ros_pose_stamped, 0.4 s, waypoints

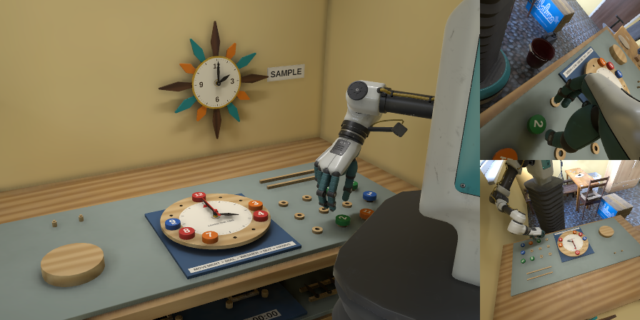R 353 -417 77, 0 0 -100, 21 98 0, 45, tips 15 17 124, 24 77 125, 6 77 125, -10 40 66, -22 39 59. Base. Camera -48 577 590, 52 -77 -37, -83 -56 0
pose: {position: {x: 0.3529, y: -0.4172, z: 0.0774}, orientation: {x: 0.106, y: 0.994, z: -0.002, w: 0.001}}
gripper: {position: 0.0450}
thumb: {thumb_x: 0.0146, thumb_y: 0.0167, thumb_z: 0.1244}
index: {index_x: 0.0237, index_y: 0.0766, index_z: 0.1253}
middle: {middle_x: 0.0064, middle_y: 0.0767, middle_z: 0.1254}
ring: {ring_x: -0.0099, ring_y: 0.0403, ring_z: 0.0661}
little: {little_x: -0.0216, little_y: 0.0389, little_z: 0.0592}
base: {forward: 0.0000, left: 0.0000, turn_left: 0.000}

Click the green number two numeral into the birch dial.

pose: {position: {x: 0.3436, y: -0.4279, z: 0.0510}, orientation: {x: 0.089, y: 0.996, z: 0.000, w: -0.003}}
gripper: {position: 0.0452}
thumb: {thumb_x: 0.0147, thumb_y: 0.0164, thumb_z: 0.1244}
index: {index_x: 0.0236, index_y: 0.0764, index_z: 0.1254}
middle: {middle_x: 0.0063, middle_y: 0.0770, middle_z: 0.1254}
little: {little_x: -0.0214, little_y: 0.0389, little_z: 0.0593}
base: {forward: -0.0001, left: 0.0000, turn_left: 0.000}
